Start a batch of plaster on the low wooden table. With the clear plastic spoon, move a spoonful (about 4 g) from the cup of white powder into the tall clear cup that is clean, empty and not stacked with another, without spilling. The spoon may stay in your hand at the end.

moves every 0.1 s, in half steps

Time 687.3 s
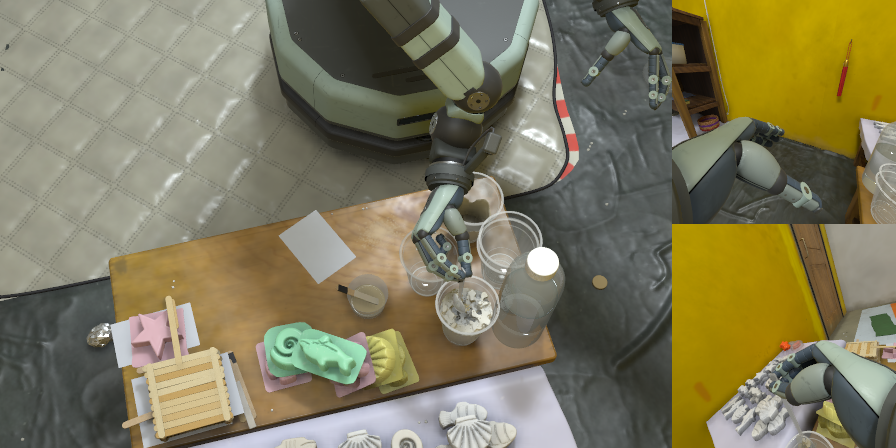C564 R529773364545527415412494452000t512534604i519545605m504543605r491536547e498710443 L592775435469563429412510547081t513510603i518411604m503411605r489410602e613684474

hold
hold
hold
R499500507498502503500
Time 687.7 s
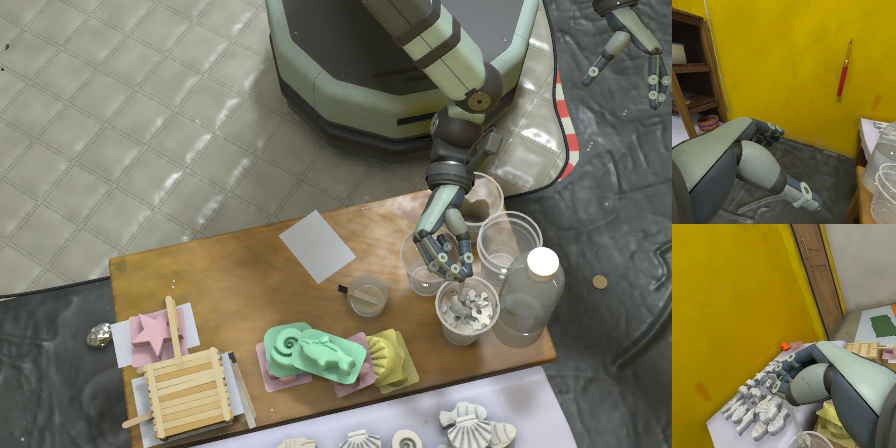C564 R529773364544527415412493452000t512534604i519544605m504543605r491536547e498711444 L592775435469563429412510547081t513510603i518411604m503411605r489410602e613684474

R503500510495502506500
R506500512495502506500
R503500510497502508500
R501500508
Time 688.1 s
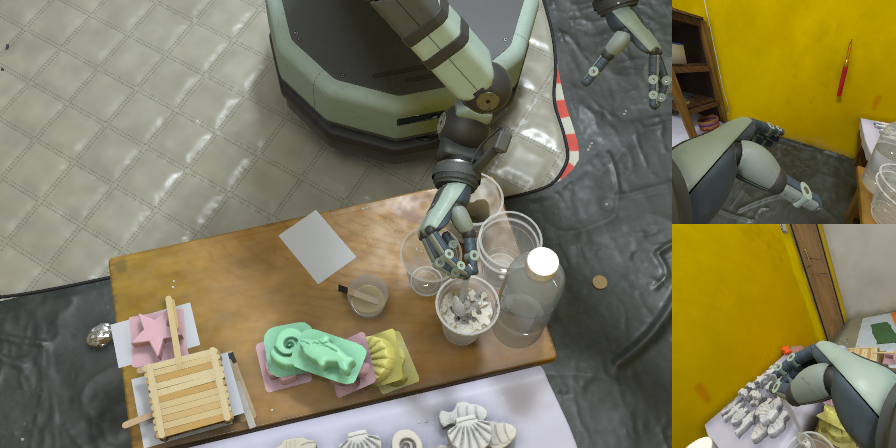C564 R531773365542527413412487453000t512534604i519544605m504543605r491536547e501713445 L592775435469563429412510547081t513510603i518411604m503411605r489410602e613684474

R497498508499500502500
hold
Rt501513495
R493500505
